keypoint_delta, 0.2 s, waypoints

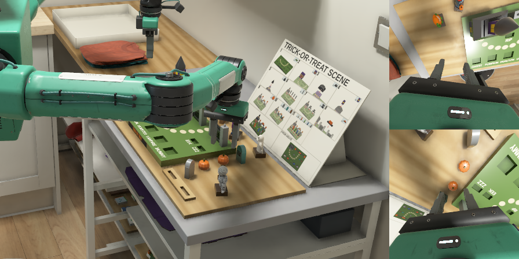R 121 829 1570, 0 100 1, -94 0 35, 48. L -108 725 1970, 0 100 0, 3 0 -100, 48. Base. Camera 1709, 2 45 89, 100 -5 0

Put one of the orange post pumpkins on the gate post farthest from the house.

R501515497499500499500500501 L500500500 B500500500
